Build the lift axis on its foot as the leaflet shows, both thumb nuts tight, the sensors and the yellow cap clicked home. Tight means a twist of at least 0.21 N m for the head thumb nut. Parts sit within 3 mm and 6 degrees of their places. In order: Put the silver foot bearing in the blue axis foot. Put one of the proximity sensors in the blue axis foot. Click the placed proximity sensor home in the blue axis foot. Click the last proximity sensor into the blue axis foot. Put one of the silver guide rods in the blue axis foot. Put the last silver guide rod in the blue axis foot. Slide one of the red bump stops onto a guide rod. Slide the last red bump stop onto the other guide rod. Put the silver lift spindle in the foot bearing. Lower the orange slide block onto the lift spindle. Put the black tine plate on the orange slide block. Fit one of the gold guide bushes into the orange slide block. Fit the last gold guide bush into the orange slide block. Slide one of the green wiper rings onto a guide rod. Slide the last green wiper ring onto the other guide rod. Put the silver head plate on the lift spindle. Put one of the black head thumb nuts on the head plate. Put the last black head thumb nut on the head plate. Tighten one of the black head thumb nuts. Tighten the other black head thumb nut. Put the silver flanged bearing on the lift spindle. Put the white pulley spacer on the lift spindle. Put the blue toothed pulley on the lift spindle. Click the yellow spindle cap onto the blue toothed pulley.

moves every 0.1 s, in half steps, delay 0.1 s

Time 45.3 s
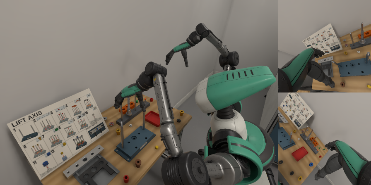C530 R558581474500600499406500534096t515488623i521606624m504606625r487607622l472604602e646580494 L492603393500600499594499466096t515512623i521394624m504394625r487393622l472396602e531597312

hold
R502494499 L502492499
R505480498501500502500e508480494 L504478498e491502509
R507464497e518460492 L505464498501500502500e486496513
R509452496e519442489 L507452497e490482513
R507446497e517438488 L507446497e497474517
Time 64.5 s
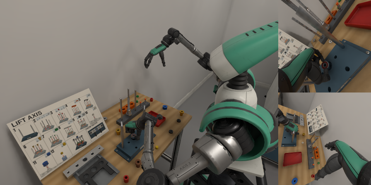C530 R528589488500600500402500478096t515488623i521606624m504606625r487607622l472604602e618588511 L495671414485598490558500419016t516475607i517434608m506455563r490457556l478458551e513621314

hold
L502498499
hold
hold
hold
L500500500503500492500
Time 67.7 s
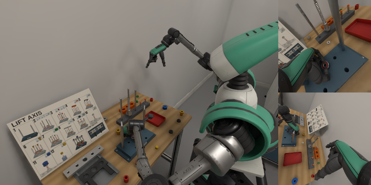C530 R528589488500600500402500478072t515488623i515605624m506543575r490540568l478538562e618588511 L495674415518598504557493418016t517475607i518434607m506455563r490457556l478458551e515620309

hold
hold
hold
L500500500
hold
hold
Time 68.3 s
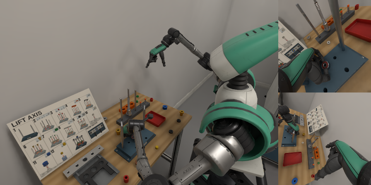C530 R528589488500600500402500478072t515488623i515606624m506543575r490540566l478539560e618588511 L495674415518598504557493418016t517475607i518434608m506455563r490457556l478458551e515620309

hold
hold
hold
L500498500
hold
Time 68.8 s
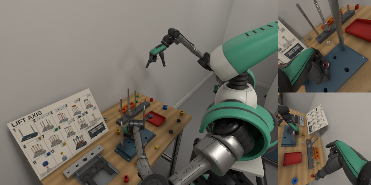C530 R528589488500600500402500478072t515488623i515606624m506543575r490540566l478539560e618588511 L495674414518598504557493418016t517475607i518434608m506455563r490457556l478458551e515620309

R500500500t500502501i500498501 L500500500t501492496i502510496
R499514503503500501500t500507502i500493502 L501502502t500497499i500504499
R495532509t500512501i500488501 L503504503t500501500i500499500
R489560515507500501500t500513501i500488501
R483586520510500502500 Lt500502500i500497500
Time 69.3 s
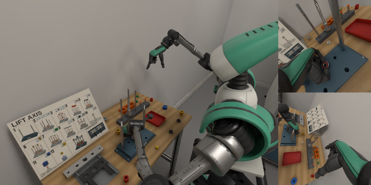C530 R527592489499600501402500478061t515494624i515597626m506543575r490540566l478539560e619590511 L495674415518598504557493418016t517475607i517434608m506455563r490457556l478458551e515620309

R480604524512500502500i499491500 L501488502t500503500i500497500
R479612526512500503500t500504498i500491499 L501470502t499506500i499494500m500500501r500500501l500500501
R479614526512498503500t500508499i500491499 L498462510t499507500i499492500m500501505r500500503l501502503
R479616526514498503500t500510500i500491500 L489458520t499504499i499494499m500501506r500501504l501502505
R477616527515500505500t500511500i500488500e510520498 L467446536498504501500t500501499m500500506r500502507l500501503
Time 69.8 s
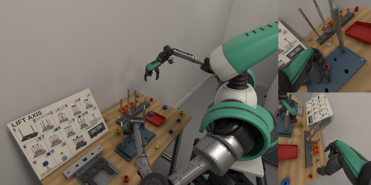C530 R522620496498599511403500478040t515507624i515581625m506543575r490540566l478539560e625597511 L495670416518598504557493418026t516482607i517427609m506456564r490458557l478459552e514619310

R477614527513500505500t500511500 L444432547498510505500m500500506r500500504l500500502
R480604526512500503500t500509500 L420430536499522513500m500500505r499499503l500500502
R483592520510498502500t500501500i500496500 L403438511500532520500r500500502
R487570516508498503500t501511498i502485497m500500498r500501498l501500498 L403460482500534520500m500500502r500501503l500500502
R491550510508500503500t500502500i499500500m500501500r500501500l501500500 L415482464501530517500l500500502
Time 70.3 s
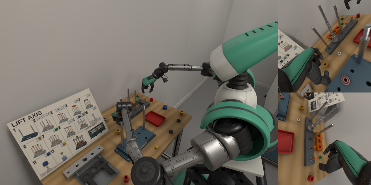C530 R516649503495597522403500477020t515521625i515570625m506543575r490540566l478539560e625604510 L478654424510600501545496411028t516482606i516424608m506456573r490458564l478460557e508615321

R495538504t500509499i500495499m500500499l501500500 L437496464501520513500
R498528501t500498501i499508502m500500501r500500501l500500501 L459500474
R501516502i500505501 L481502486499502503500
L495502493l501501501
Rt499499500 L499500498
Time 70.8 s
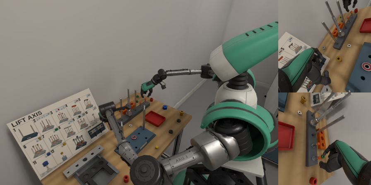C530 R514658504494597525403500477015t515526624i516568626m506543574r490540566l479539560e624607509 L462652417501600500531500405028t516482606i516424607m506456574r490459566l478460559e508613321

hold
hold
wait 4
R498510496t500505500i499494500
R497524493
R498530494499500498500t500505500i500494500
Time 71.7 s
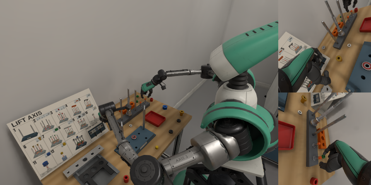C530 R514660504494597525403500477013t515527624i515567626m506543574r490540566l479539560e624608509 L462652417501600500531500405028t516482606i516424607m506456574r490459566l479461560e508613321

R499526498t500504500i501493500
R501516497t500504500i501493500
Rt500504500i501493500
Rt500505500i501493500
Rt500503500i500498499
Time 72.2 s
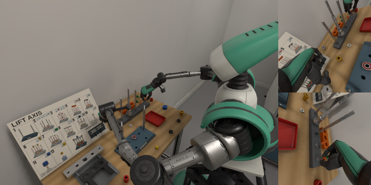C530 R514665503495597525403501477003t515533625i516558626m506543574r490540566l479539560e623610509 L462652417501600500531500405028t516482606i516424607m506456574r490459566l479461560e508613321

Rt501505498i501493497m500500499
R501500502t501510496i502487494m500500497r500500497l500500497
Rt502516494i503486493l501500497
Rm500500497r500500497
Ri502487494m500500497r500500497l501501497
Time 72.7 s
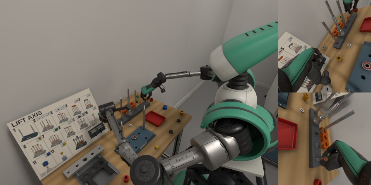C530 R514665504495597525403501477001t515534624i517555625m506543572r490540563l479539557e623610509 L462652417501600500531499405028t516482606i516424607m506456574r490459566l479461560e508613321

Rm500500497
Rt502514496i502486495m500500497r500500497
Rm500500497r500500497l500500498
R500488500
R500472500t502513496m500500497r500501497l500500498
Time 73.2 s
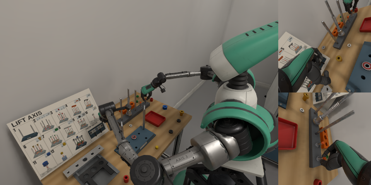C530 R514665504495597525403501477000t515534624i516556626m507544567r490540559l479540554e623610509 L462652417501600500531500405028t516482606i516424607m506456574r490459566l479461560e508613321

R501462497
R501460493
R504458479m500501498r499501499l500501499
R510452457
R517444432
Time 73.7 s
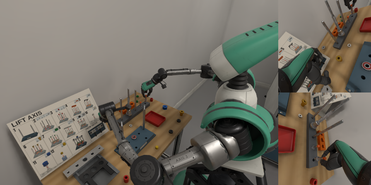C530 R515655500495597525403500477001t515534624i516556626m507544564r490542556l478541552e624607509 L462652417501600500531499405028t516482606i516424607m506456574r490459566l479461560e508613321

R519434412r500502499l500501499
R520430398e484484503
R520434392500500500500e470486502
R520440387e455492497
R516446385e441496494
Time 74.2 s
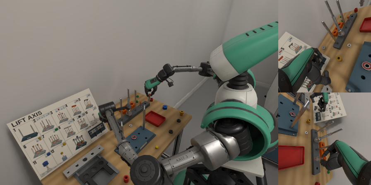C530 R520638475494597525403500477001t515534624i516556626m507545563r490543556l478542551e621604510 L462652417501600500531499405028t516482606i516424607m506456574r490459566l479461560e508613321

R513452382
R511464376
R506476374
R500490372498500501500
R491510376
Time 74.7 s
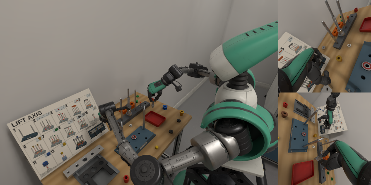C530 R523628443494597525403501477001t515534624i516556626m507545563r490543556l478542550e599604505 L462652417501600500531499405028t516482606i516424607m506456574r490459566l479461560e508613321

R481532382e402512433
R470556398
R461578419
R461588445
R470584469
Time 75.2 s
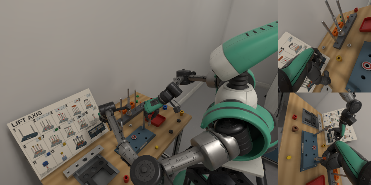C530 R516642416495597525403501477001t515534624i516556626m507545563r490543556l478542550e576609488 L462652417501600500531499405028t516482606i516424607m506456574r490459566l479461560e508613321

R481570486
R492550497e506516498
R499530503
hold
R501504502
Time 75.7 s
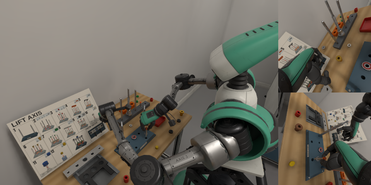C530 R512656413495597525403500477001t515534624i516556626m507545563r490543556l478542550e575616484 L462652417501600500531500405028t516482606i516424607m506456574r490459566l479461560e508613321

R500500500
hold
hold
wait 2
R500504500505500496500t503513496m500500499
R500512500506500493500
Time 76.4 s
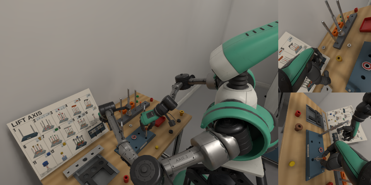C530 R512656413495597525403501477001t515534624i516556626m507545563r490543556l478542550e575616484 L462652417501600500531500405028t516482606i516424607m506456574r490459566l479461560e508613321

R500520500506500493500
R501524502
R501520502
R500514500
hold
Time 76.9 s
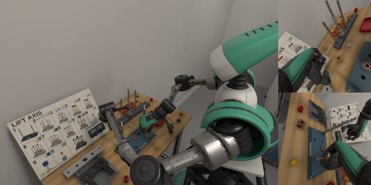C530 R512661413499596528403505477001t515534624i516556626m507545562r490543556l478542550e574617483 L462652417501600500531499405028t516482606i516424607m506456574r490459566l479461560e508613321

hold
hold
hold
R500500500t503516494i503483493
R500504500t503523491i504476489
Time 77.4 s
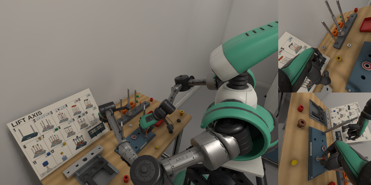C530 R512662413498596528403505477001t515534624i516556626m507545562r490543556l478542550e574618483 L462652417501600500531500405028t516482606i516424607m506456574r490459566l479461560e508613321

R502508499t504524490i504475488
R502508499t503517494i502481492
R501508502t502510497i501488496
R501510502
R500510500
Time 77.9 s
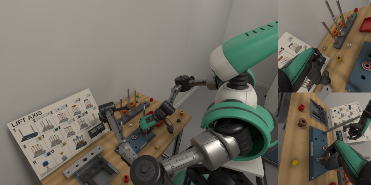C530 R512664413498596528403505477001t516535624i516556626m507545562r490543556l478542550e575618482 L462652417501600500531500405028t516482606i516424607m506456574r490459566l479461560e508613321

R500510500
R501514502t503514495i503486494
R501516502t503517494i503483493
R501520502t503520493i503482492
R501520502t503522492i503480491
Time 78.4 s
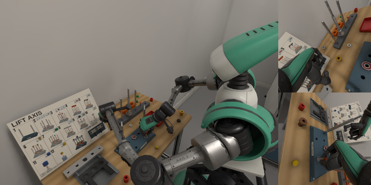C530 R512665413498596528403504477001t515534624i516554625m507545562r490543556l478542550e575619482 L462652417501600500531500405028t516482606i516424607m506456574r490459566l479461560e508613321

R502522504t504525491i504478490
R502524504501500497500t504526490i504478490
R500522506i503479490
Rt498519492i503481490
hold
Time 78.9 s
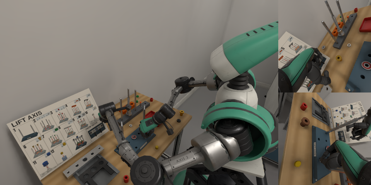C530 R512668412498596528403505477000t520541622i517549624m507545562r490543556l478542550e575620481 L462652416501600500531500405028t516482606i516424607m506456574r490459566l479461560e508613321

Rt498517492
Rt495497501i499503501m500499512r500497510l501497509
Rt495500500i499501500m500499508r500497507l501498506
Rt496498501i499504501m500500505r500499504
R499500509t497497501i500503500m500500499l500501499
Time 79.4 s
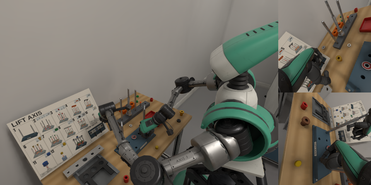C530 R512668412499596528403505477000t520540623i517552625m507543571r490541563l479539557e575621482 L462652417501600500531500405028t516482606i516424607m506456574r490459566l479461560e508613321

R499484509t497496501i500503500l500500499
R499466507t497495501i500503500e494480507
R498456505t496495500i499502500
R499460503t496494500i499505500l500500501
R500476500t496490500i499510500m500500502r500500502l500500502
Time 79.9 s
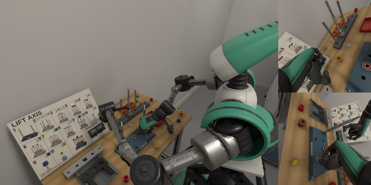C530 R512662413499596528403506477002t518534624i516558625m507543570r490541562l478540556e574618482 L462652417501600500530500405028t516482606i516424607m506456574r490459566l479461560e508613321

R502490499t497490500i499510500l501499502
Rt499496500i500506500m499500502r500500502l501499502
Ri500501500m499500502r500500502
R500500500498500501500t500504500i500498500m500500503r500499502l500500502
R500496500491504499500t500505500i500497500m500500502
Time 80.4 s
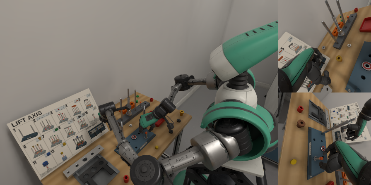C530 R512660413499596528403506477015t515525624i515567625m506543573r490541565l479539559e574617483 L462652417501600500531500405028t516482606i516424607m506456574r490459566l479461560e508613321

R501492502483510501500i500496500
R502490506472514501500t500504500i500496500
R503490507466516501500t500503500i500496500
R502490506472514501500t500503500i500496500
R502492504481510501500t500503500i500496500
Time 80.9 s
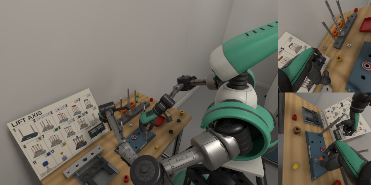C530 R513658413500600507401501487006t515532624i516562625m506543574r490540566l478539560e579620486 L462652417501600500531500405028t516482606i516424607m506456574r490459566l479461560e508613321

R501496502489504500500t500503500i500496500
Rt500503500i501496500
Rt500503500i501496500
Rt499503500i500496500
Rt500503500i500496500
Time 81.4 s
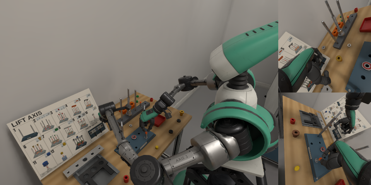C530 R513657414500600500401500490000t515536624i517556625m506543574r490540566l478539560e582621488 L462652417501600500531500405028t516482606i516424607m506456574r490459566l479461560e508613321

Rt500504500i500495500
Rt500504500
Rt500504500
Rt500501500i501497499
Rt501507498i502490497m500500499r500500499l500500499
Rt500505498i501494498m500500497r500500497l501500497
R500504500
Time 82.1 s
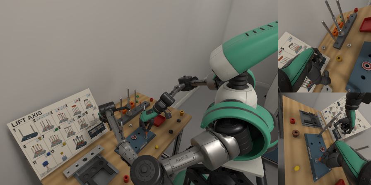C530 R513657414500600501401500490000t515540625i517551626m506543574r490540566l478539560e582621488 L462652417501600500531500405028t516482606i516424607m506456574r490459566l479461560e508613321

R500508500m500500497r500500497l501500497
R500510500m500500497r500501498l500501498
R500510500t501504499
R500512500r500501499l500501499
R502514499t501508497i502492497
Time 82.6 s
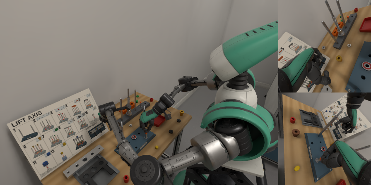C530 R512659413500600501401500490000t515540624i517551625m506543569r490541561l479540556e583622488 L462652417501600500531500405028t516482606i516424607m506456574r490459566l479461560e508613321

R503516501t502518493i503482492m500500499
R503520501t503526488i505475487m500500497r500501498l500501498
R503524501i504475487r500500497
R503526501t503525489m500500497r500501497l500501498e501502502
R503522501m500501497r500501497l500501498
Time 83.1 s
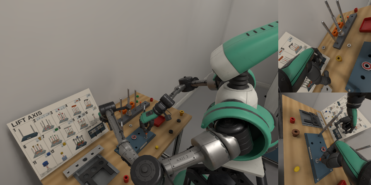C530 R512659413499600500401499490000t514541624i517549625m506543566r490542559l478541554e583622488 L463652417501600500531500405028t516482606i516424607m506456574r490459566l479461560e508613321

R498500501500500500500 L498502501
Rr499501498l500500498
Rm500501499
R500502500
hold
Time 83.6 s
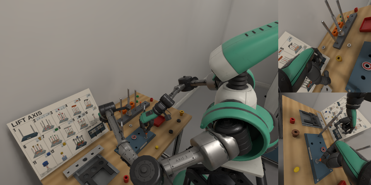C530 R512659413498600500401498490000t513541624i517549625m506545563r490543556l478542551e582622488 L462653417501600500531499405028t516482606i516424607m506456574r490459566l479461560e508613321

hold
R500500500
R500484500
R500468500
R500472500
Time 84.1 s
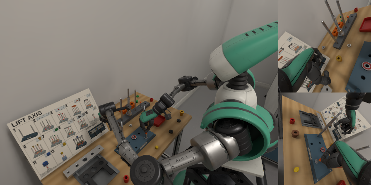C530 R512657413498600500401498490000t513541624i517549625m506545563r490543556l478542551e582621488 L462653417501600500531499405028t516482606i516424607m506456574r490459566l479461560e508613321

hold
hold
hold
R502484488t505521491i504480490m500500501r500500501l500500501 L496486491
R508464477t503506497i501495497m500499505r500499504l500500503 L491468480
